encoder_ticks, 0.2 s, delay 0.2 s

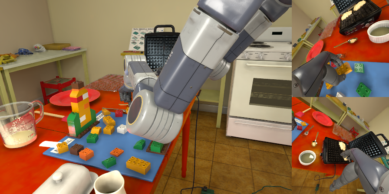R joints -19 42 66 119 -12 -111 -57, 418 -344 239, 0 0 -100, 100 0 0, 96, tips 15 -12 123, 21 106 124, 4 106 125, -13 107 122, -28 104 102. L joints 21 33 -62 80 25 -58 6, 526 3 66, 0 0 -100, -81 58 0, 25, tips 15 -27 124, 25 -67 126, 6 -67 125, -10 -40 59, -21 -40 54. Torso joints 626. Base. Camera -2 584 414, 58 -73 -35, -79 -62 -2
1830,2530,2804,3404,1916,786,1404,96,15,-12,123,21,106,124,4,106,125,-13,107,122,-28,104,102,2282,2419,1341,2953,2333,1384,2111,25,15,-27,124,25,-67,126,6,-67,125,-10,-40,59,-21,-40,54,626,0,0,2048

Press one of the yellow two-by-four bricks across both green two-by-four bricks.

1830,2531,2804,3403,1915,787,1404,96,15,-12,123,21,106,124,4,106,125,-13,107,122,-28,104,102,2422,2083,1304,3232,1898,1234,2341,10,20,-70,103,20,-43,117,5,-44,115,-10,-41,57,-21,-41,51,626,0,0,2048
